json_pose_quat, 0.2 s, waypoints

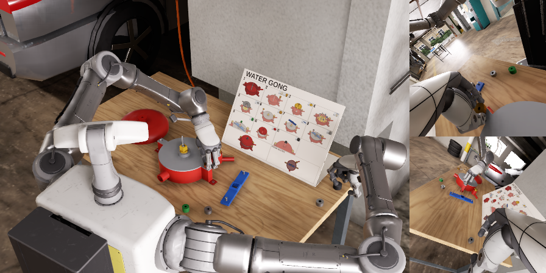R 614 -400 174, 0 0 -100, 39 92 0, 24, tips 15 23 122, 17 78 124, 7 47 80, -11 44 72. L 605 77 81, 1 -1 -100, 48 88 0, 18, tips 16 -34 133, 26 -67 136, 6 -67 135, -11 -47 60. Base. Camera -534 -661 1273, 66 43 -62, 52 -85 -3
{"right": {"position": [0.614, -0.400, 0.174], "rotation": [0.001, -0.199, -0.980, -0.002], "gripper": 0.024, "thumb": [0.015, 0.023, 0.122], "index": [0.017, 0.078, 0.124], "middle": [0.007, 0.047, 0.080], "ring": [-0.011, 0.044, 0.072]}, "left": {"position": [0.605, 0.077, 0.081], "rotation": [0.007, 0.248, 0.969, -0.004], "gripper": 0.018, "thumb": [0.016, -0.034, 0.133], "index": [0.026, -0.067, 0.136], "middle": [0.006, -0.067, 0.135], "ring": [-0.011, -0.047, 0.060]}, "base": [0.000, 0.000, 0.000]}

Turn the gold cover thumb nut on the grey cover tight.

{"right": {"position": [0.613, -0.401, 0.174], "rotation": [0.001, -0.199, -0.980, -0.003], "thumb": [0.014, 0.022, 0.122]}, "left": {"position": [0.607, 0.077, 0.081], "rotation": [-0.001, 0.475, 0.880, 0.000], "gripper": 0.003, "thumb": [0.018, -0.053, 0.127], "index": [0.024, -0.054, 0.131], "middle": [0.006, -0.055, 0.130]}}
